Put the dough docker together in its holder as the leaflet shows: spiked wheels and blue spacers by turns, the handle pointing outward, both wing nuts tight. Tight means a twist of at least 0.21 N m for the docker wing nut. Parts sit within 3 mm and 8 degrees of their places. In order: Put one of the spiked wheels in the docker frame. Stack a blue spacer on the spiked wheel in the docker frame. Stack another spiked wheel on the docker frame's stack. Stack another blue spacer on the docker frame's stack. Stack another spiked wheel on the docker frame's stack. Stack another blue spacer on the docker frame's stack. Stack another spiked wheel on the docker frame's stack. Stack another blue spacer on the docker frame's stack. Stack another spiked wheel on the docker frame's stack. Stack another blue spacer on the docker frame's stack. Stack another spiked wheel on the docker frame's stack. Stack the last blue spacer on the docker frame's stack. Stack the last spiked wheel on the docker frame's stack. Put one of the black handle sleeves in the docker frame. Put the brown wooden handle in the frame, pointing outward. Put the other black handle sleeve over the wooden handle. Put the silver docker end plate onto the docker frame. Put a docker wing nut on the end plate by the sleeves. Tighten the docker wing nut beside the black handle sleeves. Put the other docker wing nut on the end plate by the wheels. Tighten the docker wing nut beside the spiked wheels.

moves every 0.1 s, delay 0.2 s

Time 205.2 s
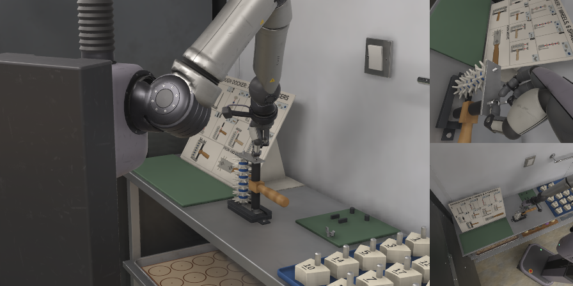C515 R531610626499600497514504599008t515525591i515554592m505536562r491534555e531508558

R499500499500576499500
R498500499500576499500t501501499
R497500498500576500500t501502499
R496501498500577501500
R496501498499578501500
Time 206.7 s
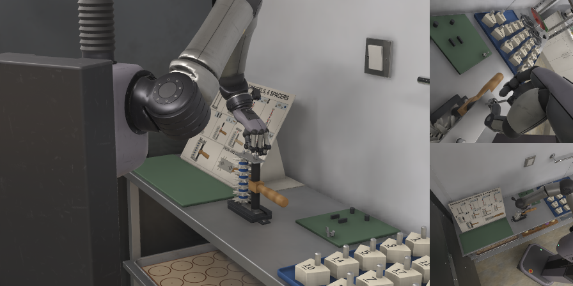C515 R531609625497600503565504424007t515526590i515554591m506536562r491534555e518517585

R500493500500421500500
R499496500500421499500
R498498500500421499500
R498499500500422500500
R498499501500422500500
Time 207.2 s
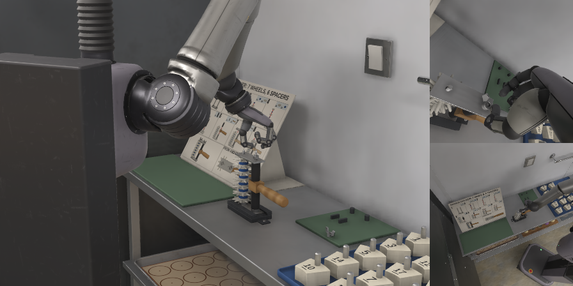C515 R531606625496600499597504526008t515525591i515554591m506536562r491534555e521507571

R499500501501422500500e516500466
R499500501501421500500
R499499501501421500500
R498502501501421500500
R498505500500424500500e502511529
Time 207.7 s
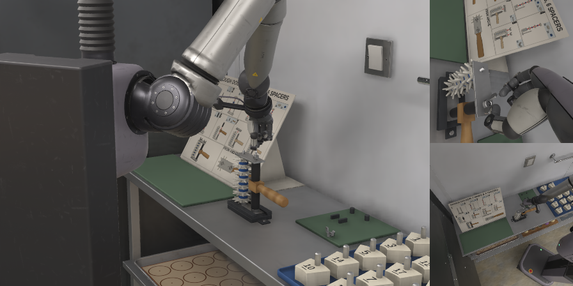C515 R531607625499600496519504598008t515525591i515554591m506536562r491534555e529506555

R500507498499444500500e506513524
R500504498499468500500e503509515
Re501504506
hold
hold
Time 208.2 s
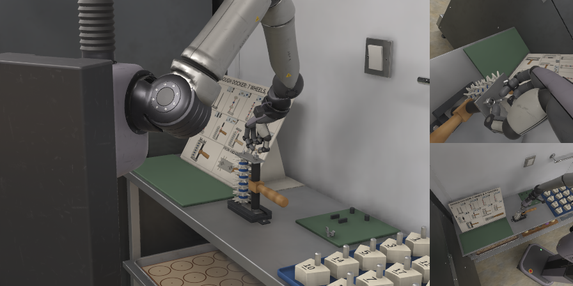C515 R532608626502600497441504581008t515525591i515554591m506536562r491534555e528508564

R499500500
hold
Re506502496
Re510503492
R498501500500512500500
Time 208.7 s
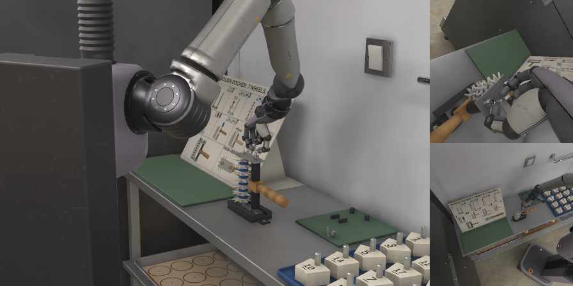C515 R531608625502600497440504580008t515525591i515554591m506536562r491534555e528509564

R499506501500535500500
R499508500500557500500
R499506499500571500500
R499503497500577500500e518509480
R499501496500579500500i500500501
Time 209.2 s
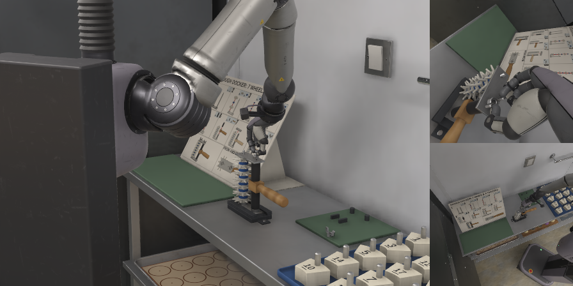C515 R531610626501600497476503597008t514524591i515554591m506536562r491534555e531509560

R499500496499579500500
R499500497499579499500
R498500498500579499500t501501500i500499500
R497500498500579499500t501501500i500499500
R497500499500578499500
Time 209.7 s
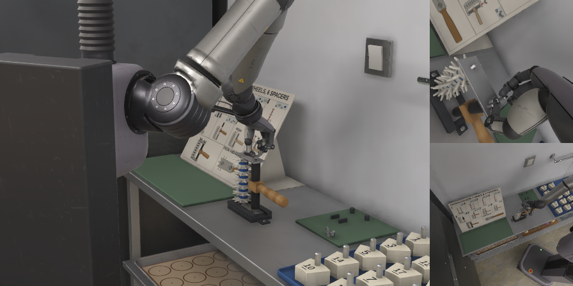C515 R532611625496600497577504564008t514524591i515554592m506536562r491534555e533511561

R496500499500578500500t502501500
R496500500499578500500
R496500501500579500500i500499499
R496500501499579500500
R497500502500579500500t501502499
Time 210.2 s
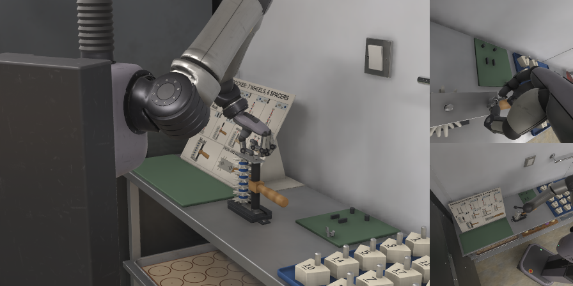C515 R531611625497600502591504459008t515524591i515554592m506536562r491534555e524514578

R498498502500556500500
R499495501500509500500
R500492500500464500500e494485490
R500490499500435500500e493475480
R500489499500425500500e497472472
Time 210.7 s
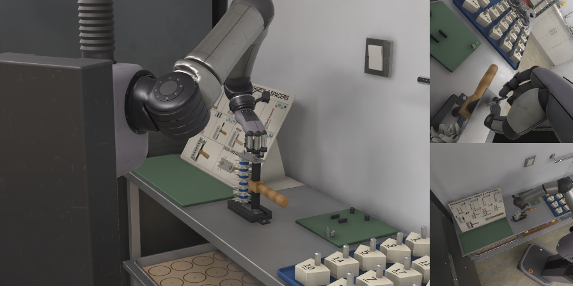C515 R531610625499600503542503409007t515526590i515554591m506536562r491534555e525522586

R500490499500422500500t500499500i500501500e504473465
R500492500500421500500
R499495500500421500500t499499500
R499497500500421500500
R498498500500421500500
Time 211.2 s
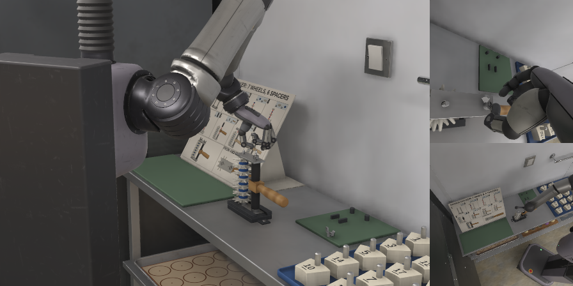C515 R531607625496600500600504492007t515525590i515554591m506536562r491534555e525512575

R498499501500421500500
R498500501501421499500e520503455
R498500501501425500500
R499500501501434499500
R500497503502442499500e453474530
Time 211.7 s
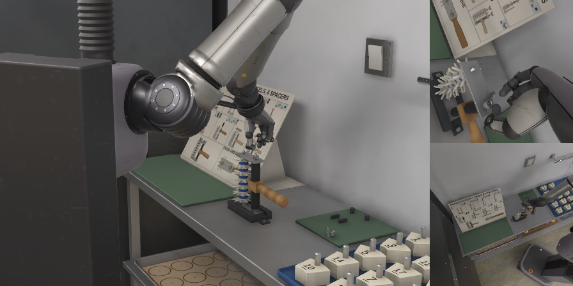C515 R531607625497600496559505580008t515525590i515554591m506536562r491534555e535511555

R500498503502444500500
R498502502501437500500
R498506499499439501500
R499506497499457501500
R499503497499478501500
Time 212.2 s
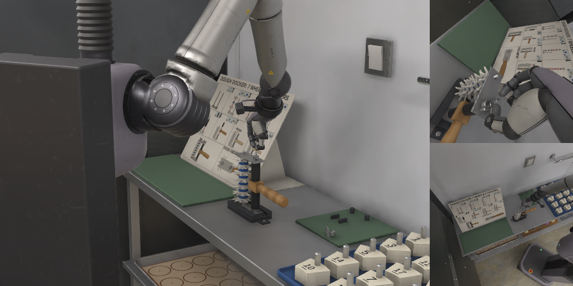C515 R531607626502600498465503594008t514525590i515554591m506536562r491534555e523504563

hold
hold
hold
hold
hold
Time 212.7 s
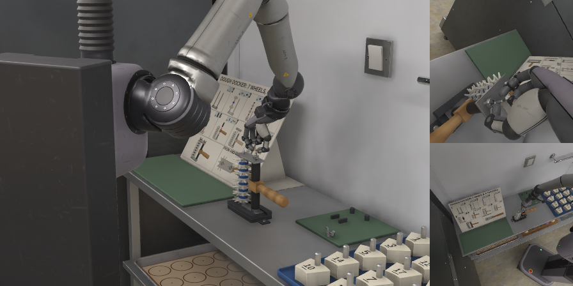C515 R531608625502600497440503580008t515525590i515554591m506536562r491534555e524507568

Re506502495
R499500500500503500500e511503490
R499504501500522500500e514501481
R500508501500546500500
R499507500500565500500
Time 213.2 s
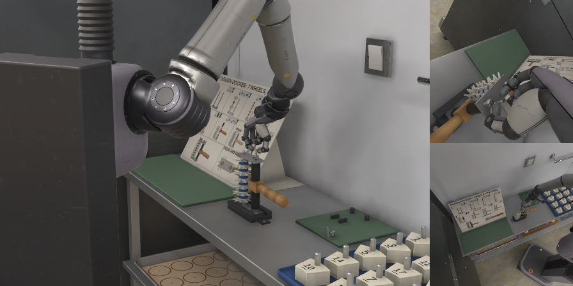C515 R531609626502600497442503581008t515525590i515554591m506536562r491534555e526508566

R499504497499573500500e533514463
R498502496499576500500e531520476
R499500496499577500500i500499501e517516500
R499499498500578499500t502500501e498507525
R499498499500579499500
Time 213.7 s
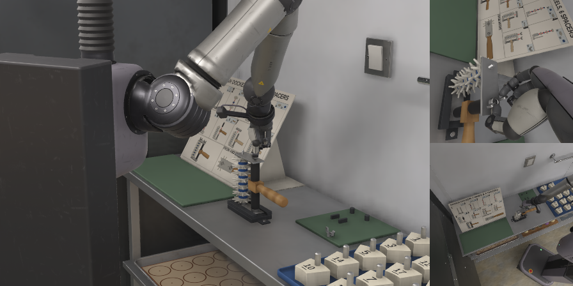C515 R531611625498600496529504596008t513525590i515555591m506536562r491534555e535511555

R497499499500579499500
R497499499500579499500
R496500499500579499500i500499499
R495500500500579499500
R495500501499579500500i499499499
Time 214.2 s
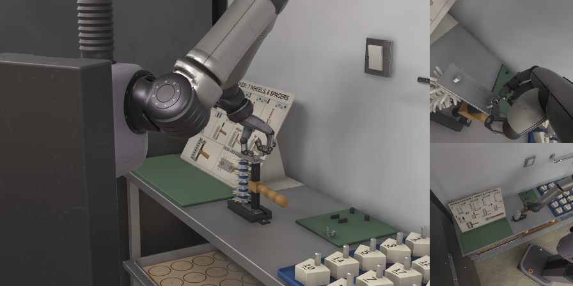C515 R532611625496600500599504516008t514524591i515554592m506536562r491534555e531513569

R495500501499579500500
R496500502499579500500t502501499
R496500502500576500500
R497497502500539500500e498509510
R499494501500491500500
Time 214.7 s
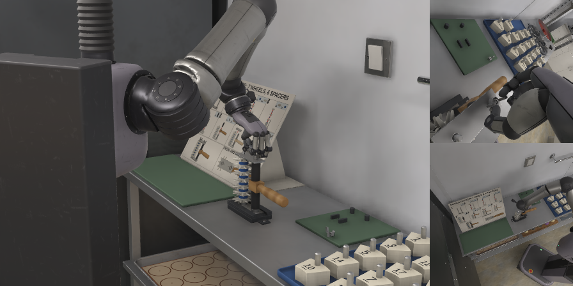C515 R531611625498600503558504418008t514525591i515554592m506536562r491534555e526520583

R499491501500450500500e489478488
R499489499500430500500e493472478
R500489499500423500500i500501500e498472470
R500491499500421500500t499500500
R500493500500421500500
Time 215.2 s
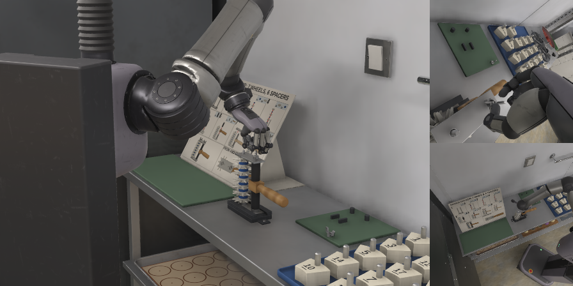C515 R531608625497600502579504439007t516525590i515553592m506536562r491534555e524518582

R499496500500422499500
R499498501500422499500
R498499500500421500500
R498499501500421500500
R498500500501422500500
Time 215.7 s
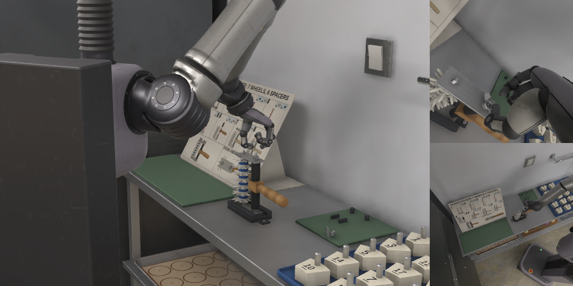C515 R531607625497600498590504544008t515525590i515554592m506536562r491534555e530511565

R499499500501436500500
R499499501501453500500
R499498502501468500500
R499499503501475499500e456473531
R500498503502478499500
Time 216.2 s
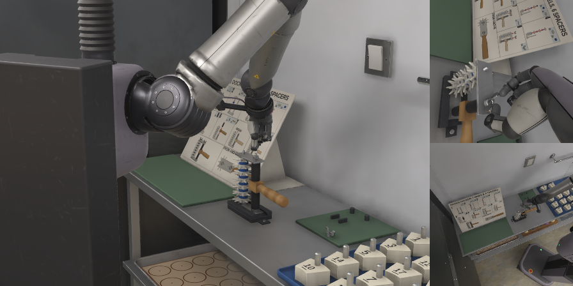C515 R531607625499600495519505598008t515525590i515554592m506536562r491534555e537511550

R500498501501479499500
R499499500500479500500
R499502500500467501500
R499506501500450501500e497512530
R499507500499449500500
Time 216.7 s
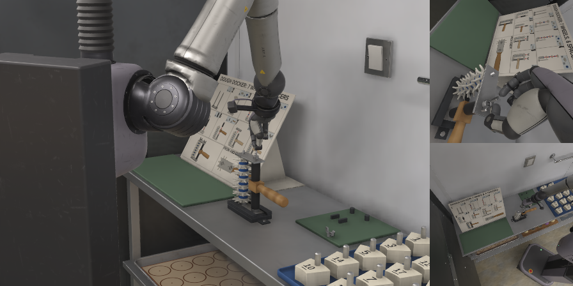C515 R531606626501600497487503599008t515525590i515554592m506536562r491534555e521503562

R499505499499465500500
R498502498
hold
hold
hold
